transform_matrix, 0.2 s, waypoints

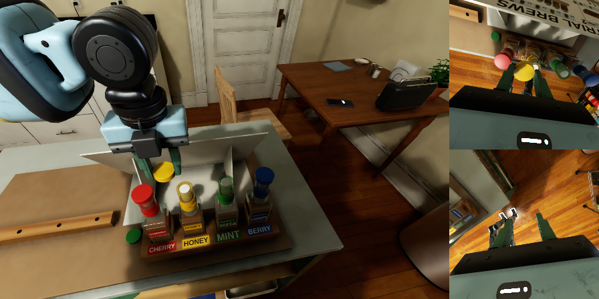R 360 -443 321, 0 0 -100, -17 -98 0, 49. L 391 108 297, -1 1 -100, 16 -99 -1, 40. Base. Head -1 45. Camera 165 -2 573, 71 -1 -71, -2 -100 0
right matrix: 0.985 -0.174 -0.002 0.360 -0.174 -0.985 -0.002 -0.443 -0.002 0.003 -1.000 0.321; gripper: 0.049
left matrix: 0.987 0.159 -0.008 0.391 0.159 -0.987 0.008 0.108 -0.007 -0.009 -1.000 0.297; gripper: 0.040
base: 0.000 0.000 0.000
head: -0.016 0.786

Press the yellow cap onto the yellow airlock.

right matrix: 0.985 -0.174 -0.002 0.360 -0.174 -0.985 -0.001 -0.442 -0.002 0.002 -1.000 0.321
left matrix: 0.987 0.158 -0.008 0.384 0.158 -0.987 0.002 0.080 -0.007 -0.003 -1.000 0.283; gripper: 0.026
